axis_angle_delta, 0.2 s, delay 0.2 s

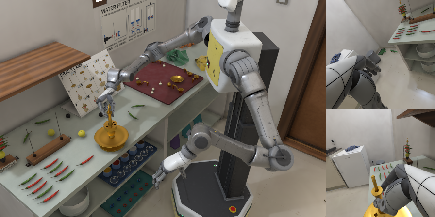R 660 10 195, -24 67 -71, 93 36 2, 5, tips 16 36 134, 17 65 136, 7 48 68, -11 46 60. L 422 501 223, 0 0 -100, -99 -17 0, 104, tips 9 10 133, 25 -112 135, 7 -113 135, -11 -113 131. Base. Camera 601 1301 1189, -14 -79 -60, -99 16 2

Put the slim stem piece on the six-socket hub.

right position: -0.1 0.0 0.0; gripper: 0.9; thumb: 0.0 -0.4 -0.1; index: 0.0 0.3 -0.1; middle: 0.0 0.0 0.0; ring: 0.0 -0.1 0.1
left position: 0.0 0.0 0.0
base: 0.0 0.0 0.0
